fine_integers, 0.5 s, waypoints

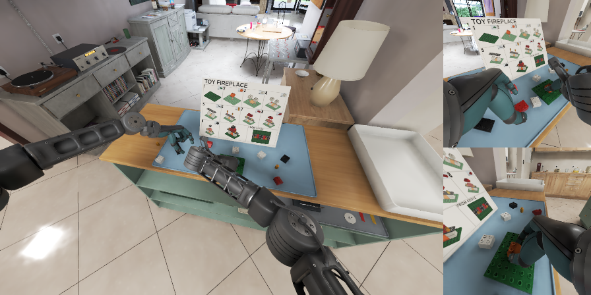R 621 55 29, 53 -4 -85, -3 -100 2, 13, tips 17 28 124, 15 68 125, 7 45 63, -10 43 56. L 604 250 117, -19 -52 -83, -94 34 0, 31, tips 15 -15 124, 15 -78 125, 6 -44 74, -10 -40 66. Base. Camera 235 16 618, 61 13 -78, 21 -98 0
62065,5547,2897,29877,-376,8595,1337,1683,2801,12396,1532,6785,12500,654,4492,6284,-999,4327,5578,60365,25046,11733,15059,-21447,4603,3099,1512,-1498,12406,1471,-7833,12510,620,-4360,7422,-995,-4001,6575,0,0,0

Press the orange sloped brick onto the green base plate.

62132,5579,3088,29933,-433,8383,3287,1573,974,12411,1544,8423,12514,654,4392,6784,-999,4127,5978,60606,24094,11366,15017,-21602,4514,2521,1516,-1844,12411,1530,-7436,12516,623,-4352,7482,-995,-4001,6675,-14,-1,0
